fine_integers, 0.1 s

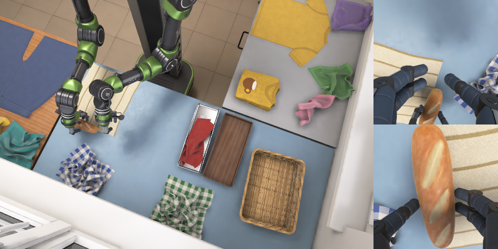R 586 -139 51, 0 0 -100, -100 4 0, 50, tips 0 -32 145, 12 35 147, -12 34 146. L 539 40 142, 8 0 -100, 98 21 8, 25, tips 0 22 145, 12 -20 147, -12 -20 147. Base. Camera 667 463 1268, -22 -7 -97, -35 94 1
58569,-13912,5073,-21743,22646,48,4973,0,-3210,14523,1152,3503,14662,-1152,3442,14650,53929,4015,14158,19385,23872,838,2472,0,2153,14527,1151,-2022,14688,-1151,-2037,14699,0,0,0

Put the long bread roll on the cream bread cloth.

54384,-13403,5104,-21767,22657,76,3494,0,-2508,14413,1151,2867,14572,-1151,2817,14562,53936,4020,14158,19383,23870,843,2476,0,2160,14523,1151,-2051,14645,-1151,-2021,14648,3,1,-2
